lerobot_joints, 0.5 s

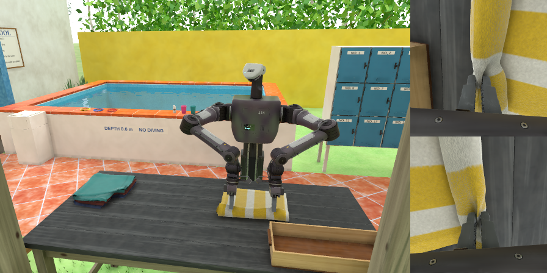R joints 91 30 -116 102 -58 -23 69, 500 -109 61, 32 0 -95, 95 0 32, 7. L joints 91 31 -116 104 -58 -24 70, 492 111 62, 33 0 -95, -95 0 -33, 8. Torso joints 765. Base. Camera 1750 -44 898, -93 -15 -34, -16 99 -1
{"right_j1.pos": 90.6, "right_j2.pos": 29.7, "right_j3.pos": -116.4, "right_j4.pos": 102.0, "right_j5.pos": -57.9, "right_j6.pos": -22.7, "right_j7.pos": 69.4, "right_grip.pos": 6, "left_j1.pos": 90.6, "left_j2.pos": 30.9, "left_j3.pos": -116.4, "left_j4.pos": 104.3, "left_j5.pos": -58.0, "left_j6.pos": -24.0, "left_j7.pos": 70.3, "left_grip.pos": 7, "t1.pos": 764.9, "forward.pos": 0.0, "left.pos": 0.0, "turn_left.pos": 0.0}

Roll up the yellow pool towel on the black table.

{"right_j1.pos": 88.7, "right_j2.pos": 31.3, "right_j3.pos": -123.0, "right_j4.pos": 114.4, "right_j5.pos": -50.9, "right_j6.pos": -46.9, "right_j7.pos": 74.9, "right_grip.pos": 5, "left_j1.pos": 88.1, "left_j2.pos": 32.1, "left_j3.pos": -122.5, "left_j4.pos": 115.4, "left_j5.pos": -51.2, "left_j6.pos": -47.5, "left_j7.pos": 74.9, "left_grip.pos": 5, "t1.pos": 765.6, "forward.pos": 0.0, "left.pos": 0.0, "turn_left.pos": 0.0}
